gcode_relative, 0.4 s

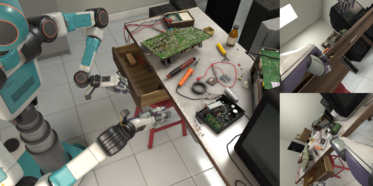R 516 142 281, -39 91 -13, 87 32 -38, 27, tips 56 104 74, 27 141 91, 4 150 97, -17 141 92, -40 121 80. L 343 321 94, 60 32 -73, -70 -24 -67, 3, tips 15 -39 122, 21 -62 123, 4 -51 123, -12 -56 119, -28 -55 107. Camera 724 -377 976, -27 61 -75, 92 39 -1

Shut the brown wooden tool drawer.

T1 G91 G1 X-0.4 Y0.5 Z-0.1 A0.0 B0.0 C0.0 S26.3
T2 G91 G1 X-5.0 Y0.7 Z-64.6 A-2.0 B-5.6 C6.2 S0.0
T2 M100 (thumb) 0.1 -3.0 0.0
T2 M100 (index) 0.0 4.4 -1.1
T2 M100 (ring) 0.0 3.5 0.0
T2 M100 (little) 0.0 0.6 0.1
